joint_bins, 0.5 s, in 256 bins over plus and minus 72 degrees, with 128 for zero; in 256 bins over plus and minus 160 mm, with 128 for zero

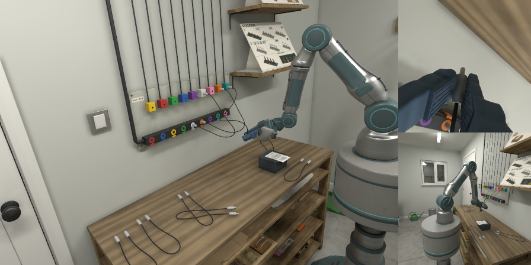R joints -12 34 136 -9 -53 -9, 592 148 205, 83 30 -47, -42 89 -17, 11. Torso joints 247. Base. Camera -103 1182 716, 67 -66 -35, -72 -68 -9

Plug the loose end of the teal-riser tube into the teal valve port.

133 145 116 121 95 107 0 128 128 128 128
